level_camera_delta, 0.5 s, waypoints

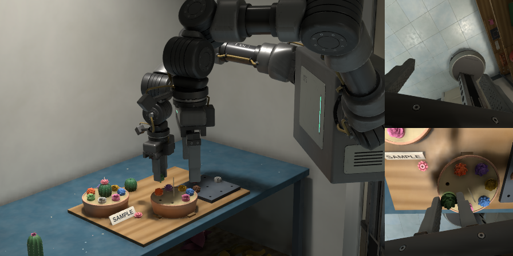R -115 754 1850, 1 100 1, 50 -1 87, 26. L -11 446 1150, 0 100 0, -11 0 99, 110. Camera 897, -1 31 95, 100 2 0

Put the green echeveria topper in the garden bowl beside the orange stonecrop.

R497519500500500501497 L501500501500498500500
